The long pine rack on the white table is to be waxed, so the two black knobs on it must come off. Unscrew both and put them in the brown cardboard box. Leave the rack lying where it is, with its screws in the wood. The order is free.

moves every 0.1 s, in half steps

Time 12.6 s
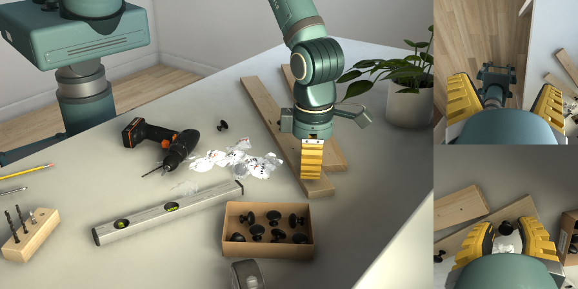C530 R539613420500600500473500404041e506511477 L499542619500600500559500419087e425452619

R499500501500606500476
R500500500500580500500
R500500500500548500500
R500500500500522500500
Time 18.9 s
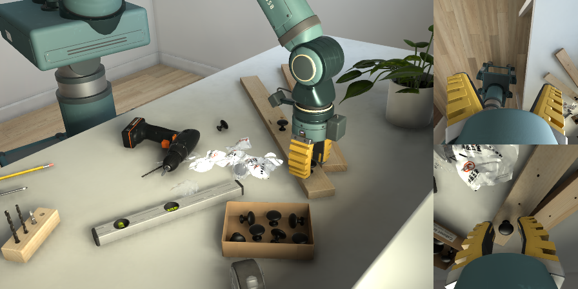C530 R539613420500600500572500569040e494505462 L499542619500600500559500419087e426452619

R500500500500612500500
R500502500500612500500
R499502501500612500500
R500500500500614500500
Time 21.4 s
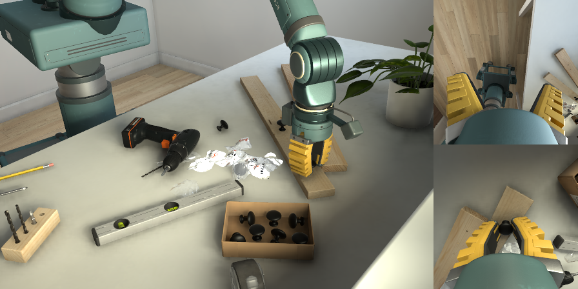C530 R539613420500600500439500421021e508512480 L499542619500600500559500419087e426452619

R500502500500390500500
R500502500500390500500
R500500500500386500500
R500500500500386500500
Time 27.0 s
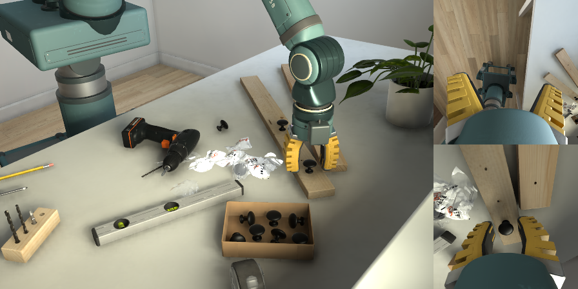C530 R539612420500600500600500493040e498506467 L499542619500600500559500419087e426452619

R500500500500614500500
R500500500500612500500
R500500500501614501500
R500500500501612501500
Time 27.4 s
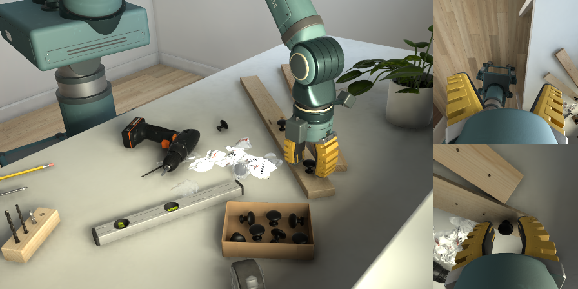C530 R539613420500600501562500421040e502508472 L499542619500600500559500419087e426452619

R500500500500610500500
R499500501499614501500
R499500501499614501500
R501500501500612500500
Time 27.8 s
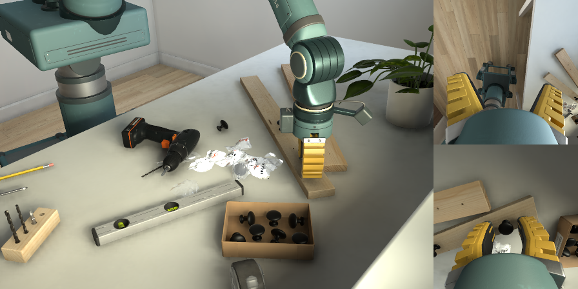C530 R539612421500600500483500401040e506510477 L499542619500600500559500419087e426452619

R500500500500612500500
R500502500500606500477
R501500499500578500500
R500500500500546500500
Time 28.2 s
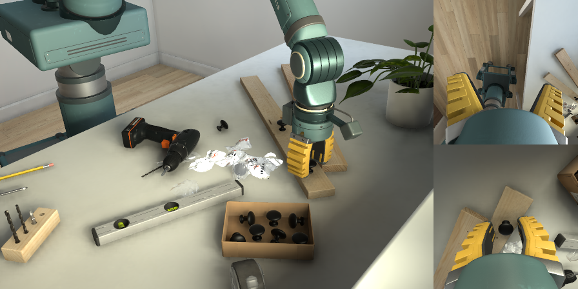C530 R539612420500600500426500433036e508512480 L499542619500600500559500419087e426452619

R500500500500522500500
hold
hold
hold
R500500500500500500495
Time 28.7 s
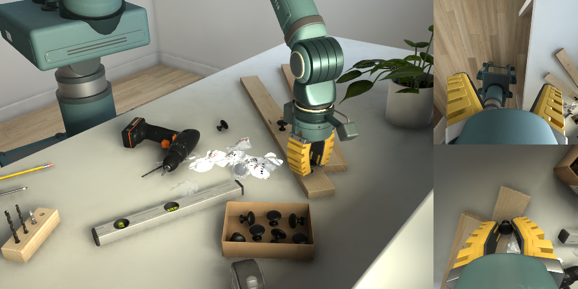C530 R539612421500600500422500438021e508513480 L499542619500600500559500419087e426452619

hold
hold
R500502500500454500500
R500502500500408500500
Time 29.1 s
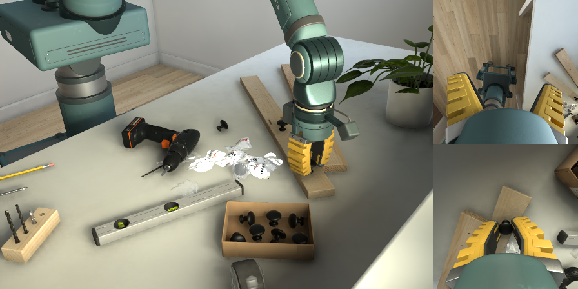C530 R539612421500600500430500429021e508512480 L499542619500600500559500419087e426452619

R500502500500388500500
R500500500500388500500
R500500500500388500500
R500502500500388500500
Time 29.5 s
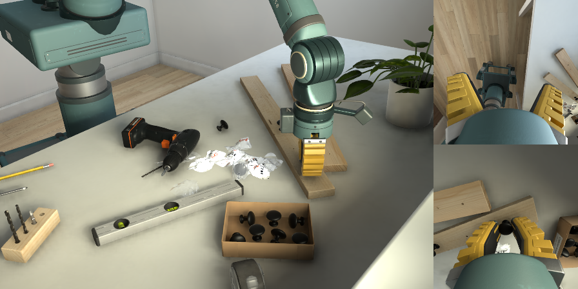C530 R539612421500600500495500400021e505509476 L499542619500600500559500419087e426452619

R500502500500386500500
R500500500500390500500
R500500500500388500500e479488470
R500502500500388500500
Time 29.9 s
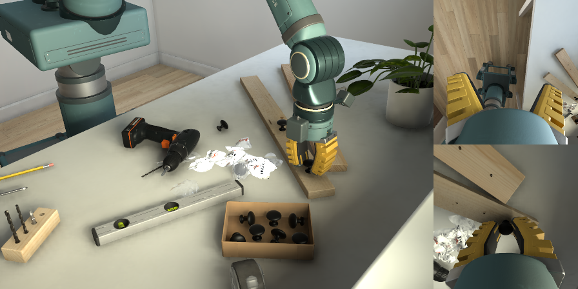C530 R539612421500600499578500438021e502507471 L499542619500600500559500419087e426452619

R500502500503388500500
R500502500501390501500
R500500500500388500500
R500500500500388500500
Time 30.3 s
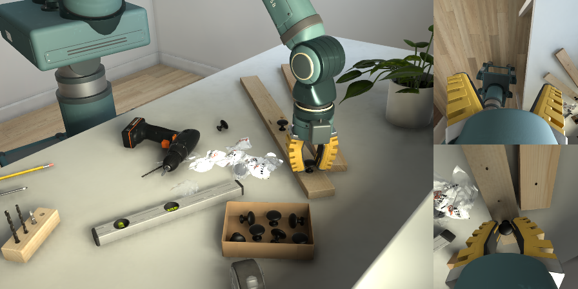C530 R539612421500600500599500517021e498505466 L499542619500600500559500419087e426452619

R500502500500390500500
R500502500500388500500
R500502500500390500500
R499500499501390501500
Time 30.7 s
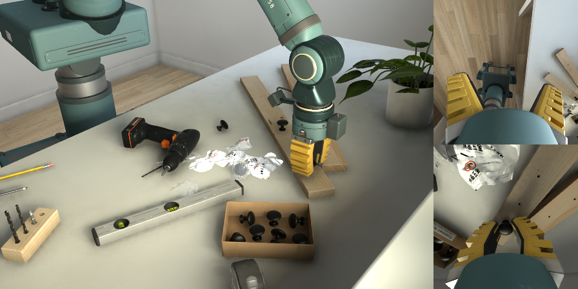C530 R539612421500600500555500584021e494505462 L499542619500600500559500419087e426452619

R499500499500386500500
R500502500500388500500
R500502500500386500500
R500502500500388500500
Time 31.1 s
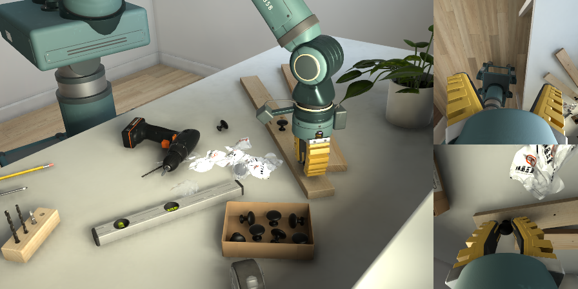C530 R539612421500600500473500596021e490506457 L499542619500600500559500419087e426452619

R500502500500390500500
R500502500500388500500
R500500500500390500500
R500500500500388500500
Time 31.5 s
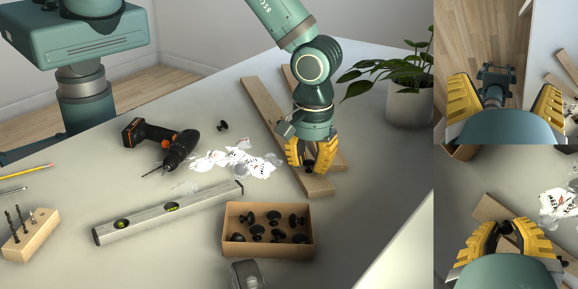C530 R539612421500600500417500555021e486507454 L499542619500600500559500419087e426452619

R500502500500386500500
R500502500500388500500
R500500500500388500500
R500500500500392500520
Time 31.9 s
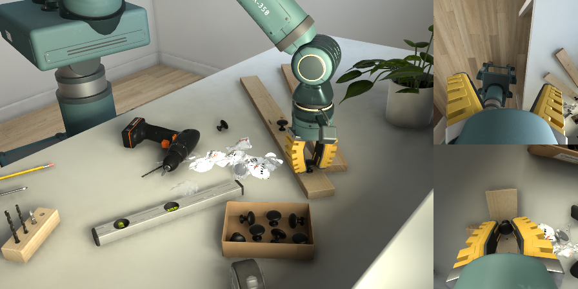C530 R539612421500600500406500465021e482508450 L499542619500600500559500419087e426452619

R500502500500420500500
R500502500500454500500
R500500500500478500500
hold
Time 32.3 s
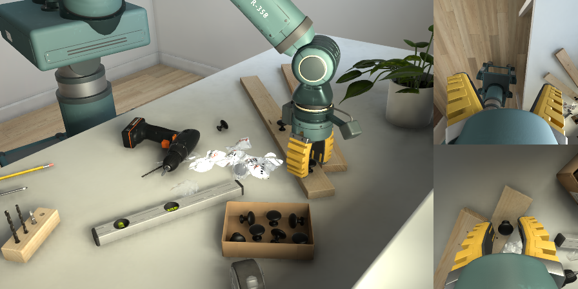C530 R539612421500600500429500430041e480510448 L499542619500600500559500419087e425452619

hold
R500500500
hold
hold
R500500500500546500500
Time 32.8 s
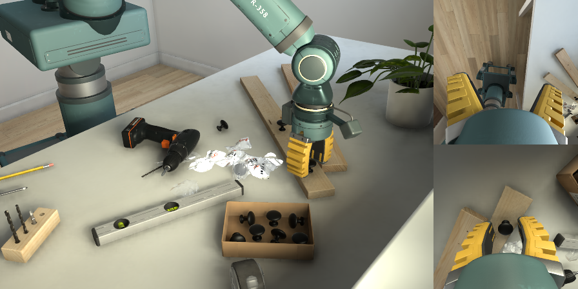C530 R539612421500600500426500433041e480509448 L499542619500600500559500419087e425452619

R500500500500592500500
R500500500500610500500
R500500500500614500500e514494511
R500500500500610500500
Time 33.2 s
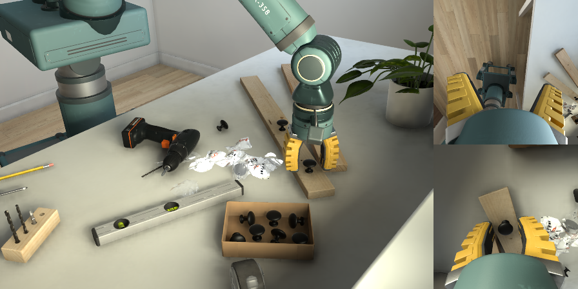C530 R539612421500600500400500508041e483508451 L499542619500600500559500419087e426452619

R500500500500610500500
R501500501500612500500
R501500499500612500500
R500500497500612500500
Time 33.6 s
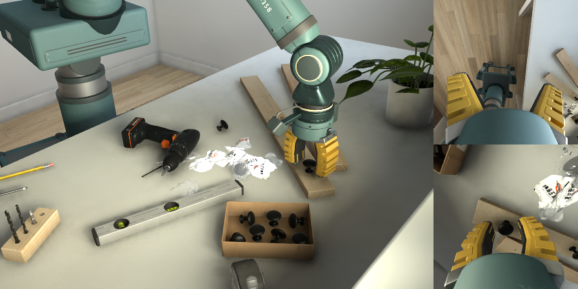C530 R539612420500600500439500579041e487506455 L499542619500600500559500419087e426452619

R500500500500610500500
R500500503500610500500
R499500501500614500500
R500500500500612500500
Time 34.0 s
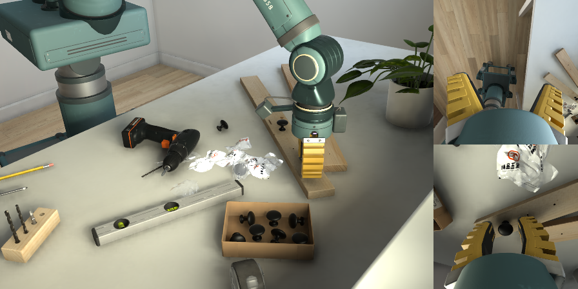C530 R539612421500600500518500598041e491505459 L499542619500600500559500419087e426452619

R501500499500612500500
R500500500500612500500
R500500500500614500500
R500500500500614500500
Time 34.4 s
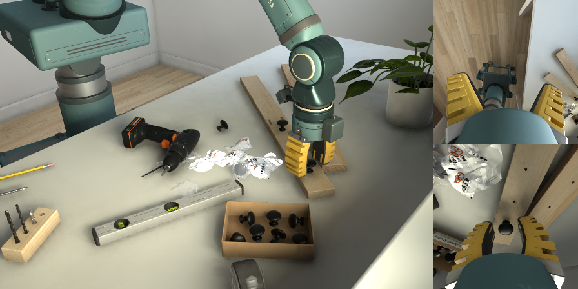C530 R539612420500600500585500552041e496505464 L499542619500600500559500419087e426452619

R500500500500610500500
R500500500500610500500
R500500500500612500500
R500500500500612500500
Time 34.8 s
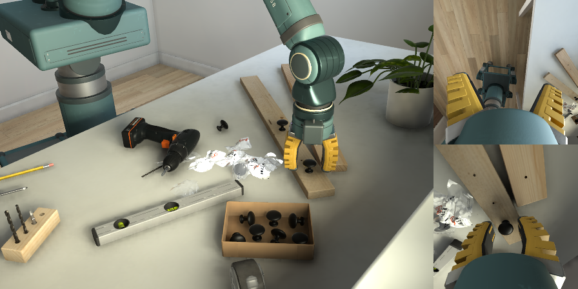C530 R539612420500600500596500473041e500506468 L499542619500600500559500419087e426452619

R500500500500614500500
R500502500500612500500
R500502500500610500500
R500500500500614500500
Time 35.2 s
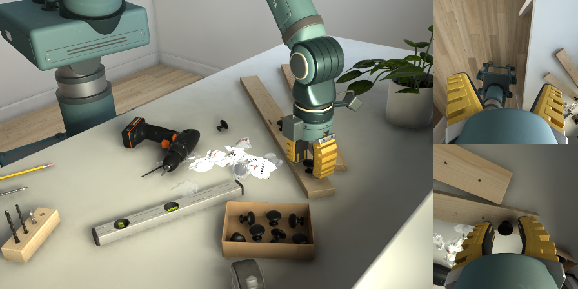C530 R539612420500600500554500416041e503508473 L499542619500600500559500419087e426452619

R500498500500612500500
R499500501500612500500
R500500500500612500500
R500500500500614500500
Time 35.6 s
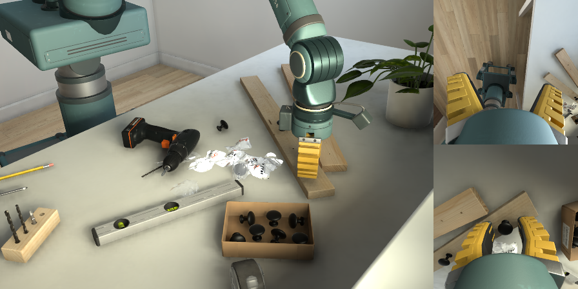C530 R539612420500600500463500407041e506510478 L499542619500600500559500419087e426452619

R501502501500606500476
R500500500500578500500
R500500500500548500500
R500500500500522500500
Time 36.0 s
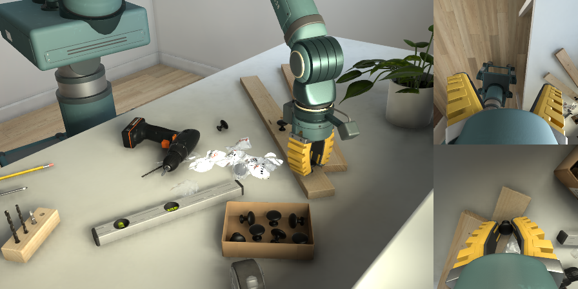C530 R539612420500600500424500435021e508512480 L499542619500600500559500419087e426452619

hold
hold
R500502500500498500496
hold
hold
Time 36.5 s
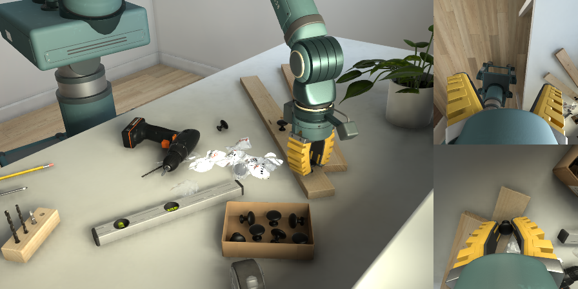C530 R539612420500600500422500438021e508512481 L499542619500600500559500419087e426452619

R500502500500454500500
R500502500500408500500
R500502500500388500500
R500502500500386500500
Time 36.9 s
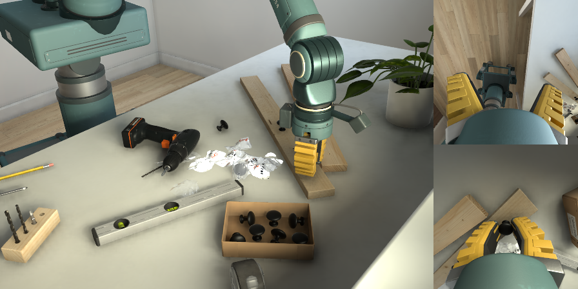C530 R539612420500600500465500406021e507510478 L499542619500600500559500419087e426452619

R500502500500388500500
R500502500500388500500
R500502500500388500500
R500502500500386500500
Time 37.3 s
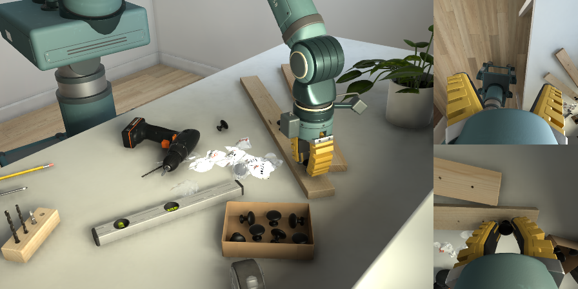C530 R539612421500600500546500411021e504508474 L499542619500600500559500419087e426452619

R500502500500388500500
R500502500500388500500e479492470
R500502500500388500500
R499502499500390500500
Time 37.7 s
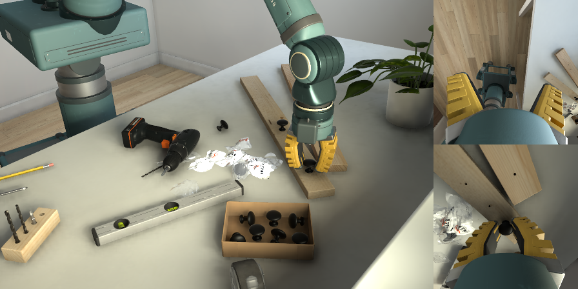C530 R539612421500600500597500474021e500506469 L499542619500600500559500419087e426452619

R500502500500386500500
R500502500500386500500
R500502500500386500500
R500502500500390500500
